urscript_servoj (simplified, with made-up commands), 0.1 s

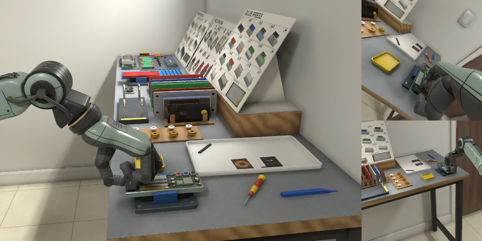R joints 29 -13 118 4 -66 -6, 459 -171 36, 5 -2 -100, 92 -39 5, 10, tips 22 36 129, 24 77 130, 8 53 89, -14 48 80. Torso joints 746. Base. Camera 201 -787 425, 49 80 -35, 85 -52 0
servoj([0.5062, -0.2280, 2.0650, 0.0766, -1.1461, -0.1117])
rq_move(233)
set_thumb([0.022, 0.036, 0.129])
set_index([0.024, 0.077, 0.130])
set_middle([0.008, 0.053, 0.089])
set_ring([-0.014, 0.048, 0.080])
set_torso([0.746])
set_base([0.000, 0.000, 0.0000])

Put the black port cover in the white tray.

servoj([0.5053, -0.2281, 2.0632, 0.0752, -1.1457, -0.1114])
rq_move(240)
set_thumb([0.022, 0.040, 0.129])
set_index([0.024, 0.074, 0.131])
set_middle([0.007, 0.052, 0.090])
set_ring([-0.014, 0.048, 0.079])
